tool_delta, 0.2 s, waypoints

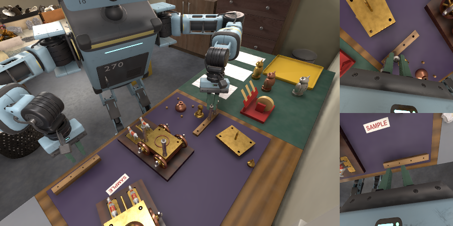R -325 516 336, 1 100 1, -65 2 -76, 26. L 161 535 578, -3 97 -26, -99 0 11, 16. Base. Camera 1399, -2 70 71, 100 3 0

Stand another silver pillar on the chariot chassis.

L502500491500500500484 B500500500
